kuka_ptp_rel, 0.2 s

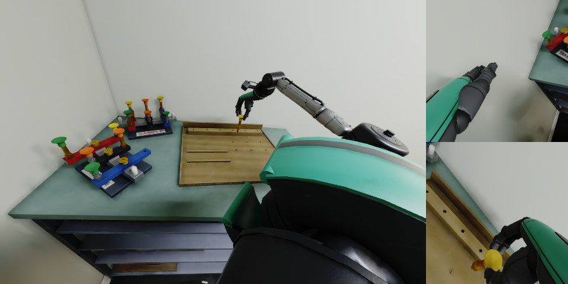R joints 109 115 -87 92 80 -66 9, 338 -696 1019, 2 -1 -100, 85 -52 2, 27, tips 15 25 124, 23 67 125, 6 67 126, -10 43 56, -22 42 51. L joints 120 51 -68 125 89 -105 71, 392 125 1191, 0 1 -100, -100 0 0, 29, tips 55 -104 74, 27 -143 97, 4 -154 102, -18 -145 97, -39 -121 88. Torso joints 237. Base. Head -55 31. Camera 110 -74 1305, 41 -70 -58, -81 -57 11

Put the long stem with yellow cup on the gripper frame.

R: PTP_REL {A1 -0.68, A2 -0.51, A3 0.79, A4 7.45, A5 -3.06, A6 -1.74, A7 8.48}
R: GRIP(12.6)
L: PTP_REL {A1 0.18, A2 -0.11, A3 0.08, A4 -0.24, A5 0.09, A6 -0.12, A7 -0.11}
L: GRIP(29.5)
SET_torso({t1 -1.4})
